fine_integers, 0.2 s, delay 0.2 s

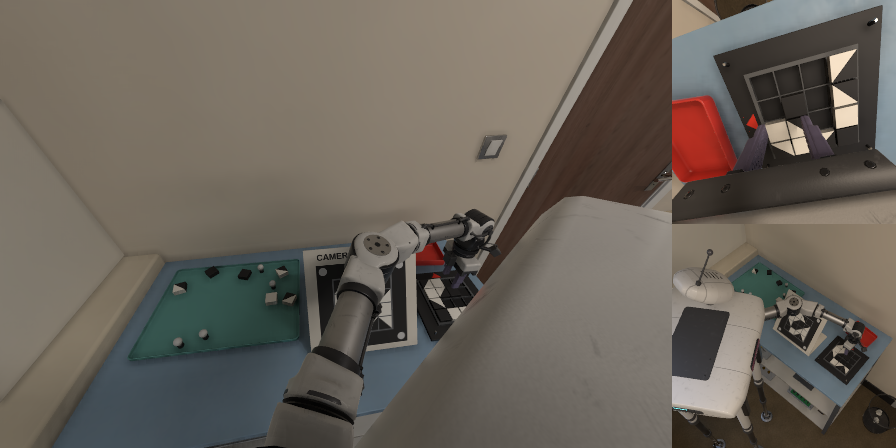R 359 -662 74, 0 0 -100, -82 57 0, 47. Base. Head -40 37. Camera 236 -57 663, 61 -52 -60, -65 -76 0
35920,-66214,7429,14564,-27820,5,4691,0,0,0,-7059,6446

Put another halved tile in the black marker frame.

45874,-62426,11261,13534,-28325,16,4691,1,2,0,-7050,6447
